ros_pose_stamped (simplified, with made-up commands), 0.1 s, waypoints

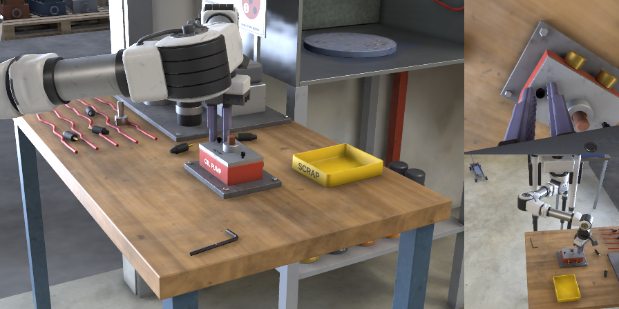R 708 73 74, 1 1 -100, 70 -72 0, 14. Base. Camera 111 -1075 528, 45 82 -36, 88 -48 1
pose: {position: {x: 0.7080, y: 0.0725, z: 0.0736}, orientation: {x: -0.927, y: -0.376, z: -0.005, w: 0.001}}
gripper: {position: 0.0145}
base: {forward: 0.0000, left: 0.0000, turn_left: 0.000}

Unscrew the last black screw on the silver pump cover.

pose: {position: {x: 0.7081, y: 0.0728, z: 0.0738}, orientation: {x: -1.000, y: 0.001, z: -0.003, w: -0.001}}
base: {forward: -0.0004, left: -0.0001, turn_left: 0.000}
